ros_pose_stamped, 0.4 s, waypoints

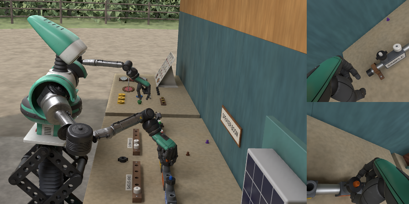R 529 -285 948, 0 0 -100, 88 -47 0, 17, tips 13 25 124, 16 69 125, 6 44 63, -10 43 56, -22 42 51. L 450 447 1027, 0 1 -100, -100 0 0, 12, tips 15 -28 125, 15 -66 126, 7 -44 74, -10 -40 66, -22 -39 60. Base. Camera 356 -1710 1632, 7 96 -28, 100 -6 4
right_pose: {position: {x: 0.5286, y: -0.2848, z: 0.9479}, orientation: {x: -0.858, y: -0.514, z: 0.000, w: 0.003}}
right_gripper: {position: 0.0170}
right_thumb: {thumb_x: 0.0126, thumb_y: 0.0248, thumb_z: 0.1236}
right_index: {index_x: 0.0160, index_y: 0.0690, index_z: 0.1252}
right_middle: {middle_x: 0.0063, middle_y: 0.0445, middle_z: 0.0631}
right_ring: {ring_x: -0.0099, ring_y: 0.0430, ring_z: 0.0555}
right_little: {little_x: -0.0221, little_y: 0.0416, little_z: 0.0505}
left_pose: {position: {x: 0.4498, y: 0.4470, z: 1.0270}, orientation: {x: -0.706, y: 0.708, z: 0.001, w: 0.004}}
left_gripper: {position: 0.0124}
left_thumb: {thumb_x: 0.0148, thumb_y: -0.0277, thumb_z: 0.1247}
left_index: {index_x: 0.0148, index_y: -0.0661, index_z: 0.1260}
left_middle: {middle_x: 0.0065, middle_y: -0.0440, middle_z: 0.0741}
left_ring: {ring_x: -0.0098, ring_y: -0.0399, ring_z: 0.0661}
left_little: {little_x: -0.0216, little_y: -0.0388, little_z: 0.0596}
base: {forward: 0.0000, left: 0.0000, turn_left: 0.000}

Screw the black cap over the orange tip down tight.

right_pose: {position: {x: 0.5296, y: -0.2828, z: 0.9477}, orientation: {x: -0.878, y: -0.478, z: 0.000, w: 0.002}}
right_gripper: {position: 0.0014}
right_thumb: {thumb_x: 0.0226, thumb_y: 0.0458, thumb_z: 0.1176}
right_index: {index_x: 0.0170, index_y: 0.0500, index_z: 0.1192}
right_middle: {middle_x: 0.0063, middle_y: 0.0446, middle_z: 0.0631}
right_ring: {ring_x: -0.0100, ring_y: 0.0432, ring_z: 0.0553}
right_little: {little_x: -0.0218, little_y: 0.0416, little_z: 0.0504}
left_pose: {position: {x: 0.4497, y: 0.4474, z: 1.0268}, orientation: {x: -0.706, y: 0.708, z: 0.000, w: 0.003}}
left_gripper: {position: 0.0127}
left_thumb: {thumb_x: 0.0148, thumb_y: -0.0278, thumb_z: 0.1247}
left_index: {index_x: 0.0147, index_y: -0.0659, index_z: 0.1259}
left_middle: {middle_x: 0.0065, middle_y: -0.0442, middle_z: 0.0738}
left_ring: {ring_x: -0.0099, ring_y: -0.0398, ring_z: 0.0660}
left_little: {little_x: -0.0213, little_y: -0.0387, little_z: 0.0595}
base: {forward: 0.0001, left: 0.0000, turn_left: 0.000}
